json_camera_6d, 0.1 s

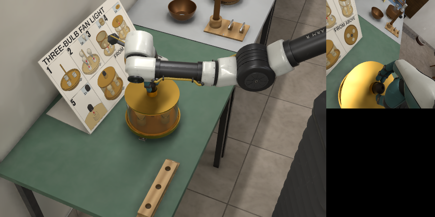R -37 -78 1321, -8 76 65, 54 -51 67, 29, tips 5 22 123, 24 64 125, 8 67 125, -10 42 57, -22 42 52. Base. Camera 1115, -1 -66 -75
{"arm": {"position": [-0.037, -0.078, 1.321], "rotation": [-0.841, -0.401, 0.365, 0.536, -0.514, 0.670], "gripper": 0.029, "thumb": [0.005, 0.022, 0.123], "index": [0.024, 0.064, 0.125], "middle": [0.008, 0.067, 0.125], "ring": [-0.010, 0.042, 0.057], "little": [-0.022, 0.042, 0.052]}, "base": [0.000, 0.000, 0.000]}

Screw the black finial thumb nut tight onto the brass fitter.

{"arm": {"position": [-0.038, -0.078, 1.319], "rotation": [-0.976, -0.157, 0.150, 0.215, -0.610, 0.763], "gripper": 0.033, "thumb": [0.016, 0.022, 0.124], "index": [0.024, 0.069, 0.126], "middle": [0.007, 0.070, 0.126], "ring": [-0.010, 0.041, 0.062], "little": [-0.022, 0.040, 0.056]}, "base": [0.000, 0.000, 0.000]}
